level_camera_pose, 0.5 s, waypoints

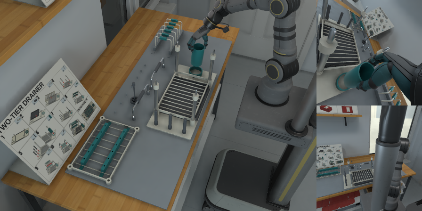R 187 967 1247, 0 100 0, -95 0 -31, 52, tips 13 4 105, 20 68 106, 5 68 105. Base. Camera 1141, 0 74 67, 100 0 0
R547742562500600500405500469052t500500500i500500500m500500500 B500500500

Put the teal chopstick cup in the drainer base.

R548750561501600500405501468037t501512500i499494500m500495499
